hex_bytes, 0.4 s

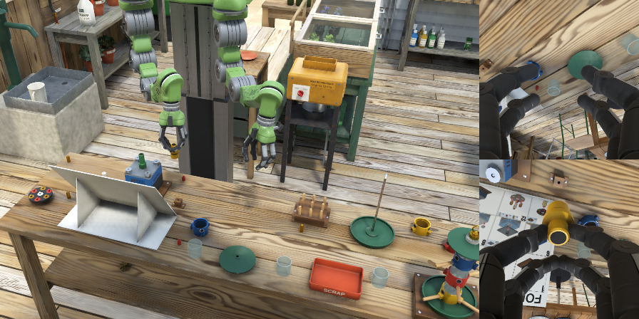R -235 980 1447, 0 98 -20, 100 0 -2, 16, tips 18 -16 146, 18 15 146, -18 5 143, -18 -6 143. L 72 959 1333, -16 98 -13, 62 0 -79, 44, tips 18 30 146, 18 -30 147, -18 -29 146, -18 30 147. Base. Camera 1270, 1 58 81, 100 -1 0

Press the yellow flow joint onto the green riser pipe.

8057FA7FD800800800FEB80080080080D7F38008008008008008008007FE7F87FC800800800A6F8008008008008008008008008008008008007623747FC
